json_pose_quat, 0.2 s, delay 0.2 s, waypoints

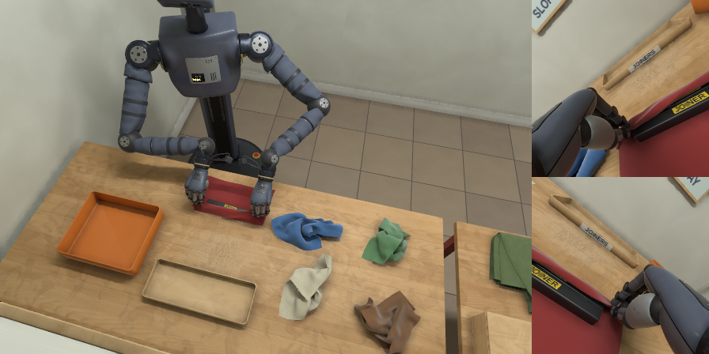R 536 -66 38, 33 -12 -94, 88 -33 35, 0, tips 15 39 125, 21 52 126, 4 50 125, -12 47 122, -27 49 110. L 613 146 40, 32 -12 -94, -88 33 -34, 0, tips 16 -40 125, 22 -52 126, 3 -48 125, -12 -47 122, -28 -49 110. Base. Camera 1194 135 1219, -53 5 -85, 11 99 -1
{"right": {"position": [0.536, -0.066, 0.038], "rotation": [0.146, 0.809, 0.560, 0.102], "gripper": 0.000, "thumb": [0.015, 0.039, 0.125], "index": [0.021, 0.052, 0.126], "middle": [0.004, 0.050, 0.125], "ring": [-0.012, 0.047, 0.122], "little": [-0.027, 0.049, 0.110]}, "left": {"position": [0.613, 0.146, 0.040], "rotation": [0.097, -0.560, 0.810, -0.142], "gripper": 0.000, "thumb": [0.016, -0.040, 0.125], "index": [0.022, -0.052, 0.126], "middle": [0.003, -0.048, 0.125], "ring": [-0.012, -0.047, 0.122], "little": [-0.028, -0.049, 0.110]}, "base": [0.000, 0.000, 0.000]}

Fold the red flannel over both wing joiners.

{"right": {"position": [0.534, -0.065, 0.036], "rotation": [0.133, 0.812, 0.562, 0.090], "thumb": [0.016, 0.055, 0.119], "index": [0.020, 0.042, 0.122], "middle": [0.005, 0.047, 0.123]}, "left": {"position": [0.611, 0.147, 0.038], "rotation": [0.088, -0.562, 0.812, -0.130], "thumb": [0.018, -0.072, 0.110], "index": [0.019, -0.033, 0.117], "middle": [0.004, -0.040, 0.121]}}
